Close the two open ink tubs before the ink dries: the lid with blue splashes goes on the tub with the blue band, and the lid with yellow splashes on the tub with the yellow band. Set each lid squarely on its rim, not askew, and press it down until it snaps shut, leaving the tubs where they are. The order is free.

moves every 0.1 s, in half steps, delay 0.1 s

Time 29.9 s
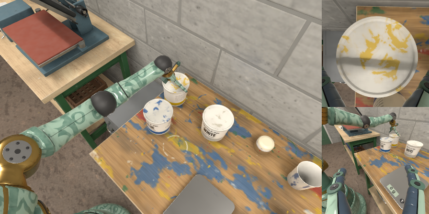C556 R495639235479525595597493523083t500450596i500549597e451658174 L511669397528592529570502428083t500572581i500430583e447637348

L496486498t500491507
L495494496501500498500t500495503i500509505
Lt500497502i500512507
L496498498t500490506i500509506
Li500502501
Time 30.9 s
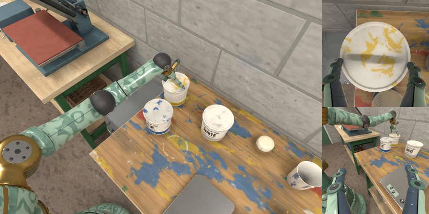C556 R495639235479525595597493523083t500450596i500549597e451658174 L511667397530591529570500428083t500551596i500450596e447637348

L497506496t500492503i500513504
L497512496t500499501i500501501
L496514498i500499500
L498518499
L500522500t500502499i500496498
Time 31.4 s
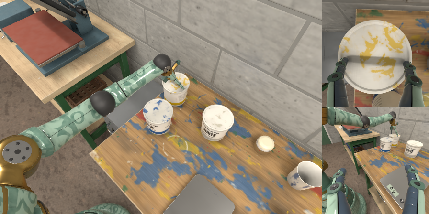C556 R495639234479525595597493523083t500450596i500549597e451658174 L511669397530591529570500428083t500549597i500453598e447637348

L500524500i500496498
L499524502i500496498
Lt500501499
L498502504500500500500i500497499
hold
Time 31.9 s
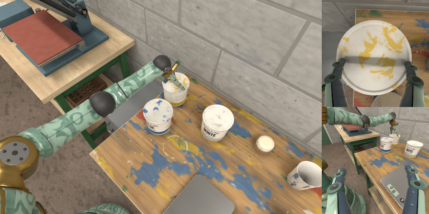C556 R495639234479525595597493523083t500450596i500549597e452658175 L511669397531590530570500428083t500550596i500451596e448637347

L499502502
Lt500498501i500501501
Li500502501
L495498497
L493494497499500502500
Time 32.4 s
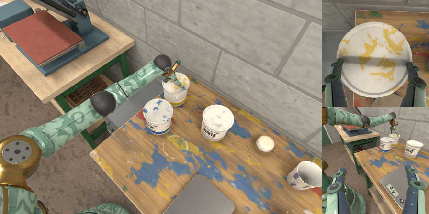C556 R495639235479525595597493523083t500450596i500549597e451658174 L511669398531590530570500428083t500551595i500449596e447637348

L490482493498500504500t500506496i500493496
L486458487t500520485i500479486
L477440478t500523483i500477483
L462430464497498501500t500516487
L451432453496498503500i500493493
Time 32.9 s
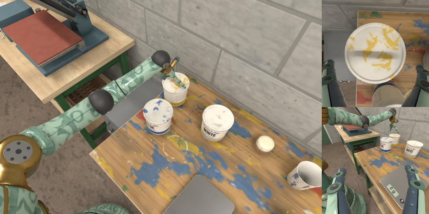C556 R495639235479525595597493523083t500450596i500549597e451658174 L508660395529591529570500428083t500570582i500431584e442639351

L452444451496500503500
L457456455496500503500
L465468466
L474476475499500502500
L484488486
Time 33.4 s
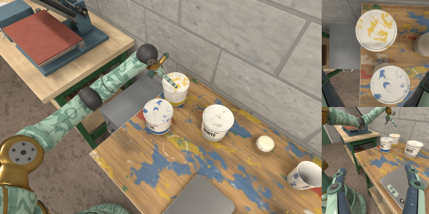C556 R495639235479525595597493523083t500450596i500549597e451658174 L497648384527592527570500429083t500573579i500427580e434640355

L494496495
hold
hold
hold
hold
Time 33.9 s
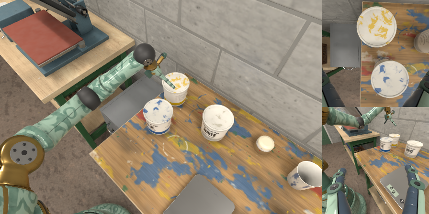C556 R495639235479525595597493523083t500450596i500549597e451658174 L496647383527593527570500429083t500573579i500427580e433640355

hold
hold
hold
hold
hold
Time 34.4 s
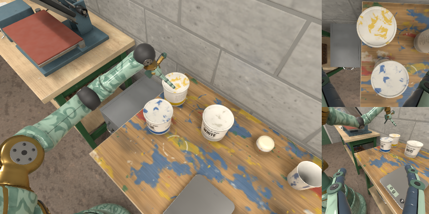C556 R495639235479525595597493523083t500450596i500549597e451658174 L496647383527593527570500429083t500573579i500427580e433640355

done
